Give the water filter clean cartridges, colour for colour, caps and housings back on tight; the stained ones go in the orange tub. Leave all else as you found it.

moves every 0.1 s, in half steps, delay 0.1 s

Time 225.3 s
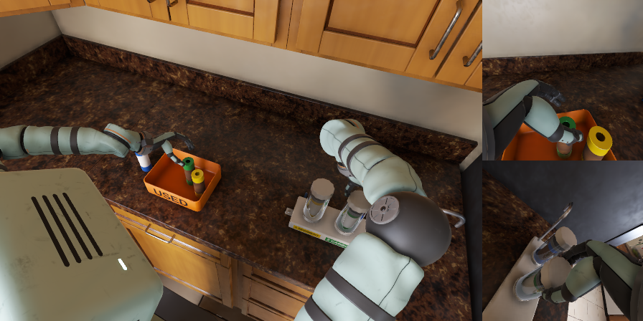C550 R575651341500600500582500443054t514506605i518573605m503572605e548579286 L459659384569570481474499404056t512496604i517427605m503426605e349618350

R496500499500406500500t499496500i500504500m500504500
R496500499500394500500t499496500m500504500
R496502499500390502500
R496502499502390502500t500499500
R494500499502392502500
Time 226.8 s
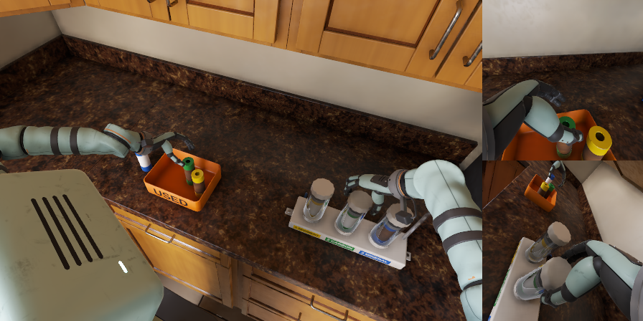C550 R575650340501600500428500570063t513501605i518577605m503577605e576603253 L459659384568570481474499403056t512496604i517427605m503426605e349618350

R495506495500418500500
R495508495500458500500
hold
hold
hold
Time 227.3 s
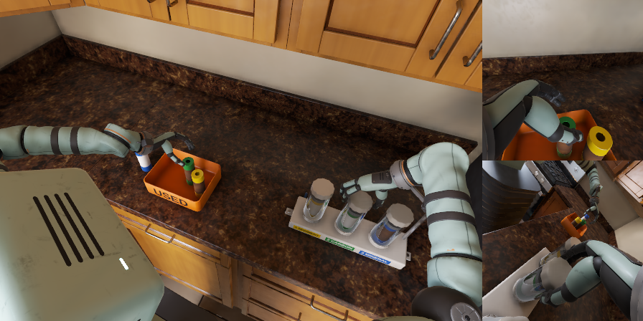C550 R575650340499600501404499528063t513501605i518577605m503577605e573616268 L459659384569570481474499404056t512496604i517427605m503426605e349618350

hold
R494502501498502498500t500502500i500498500m500498500e496514513
R494502501498504498500t500505500i500495500m500495500e496516511
R496502499500508498500e501512504
R495500497500512500500t500505500i500495500m500495500e502510498
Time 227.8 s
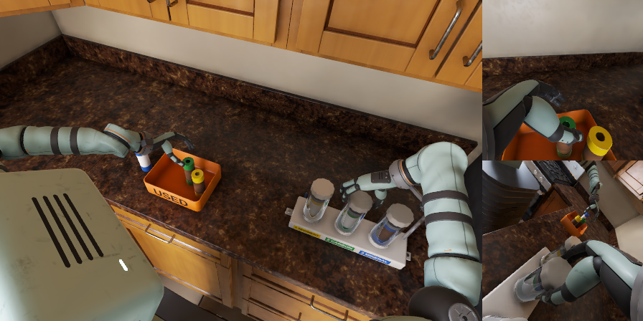C550 R575651340500600500405500531057t513504605i518574605m503574605e573618269 L459658385569570481474499404056t512496604i517427605m503426605e349618350

R495502497500524500500t500499500i500495500m500495500
R496500499500540500500t500506500m500498500
R496502499500560500500t502520498i499489499m500495499
R496500499500574500500t503534494i499481497m500491498
R496500499500580500500t504536493i499479497m500490498
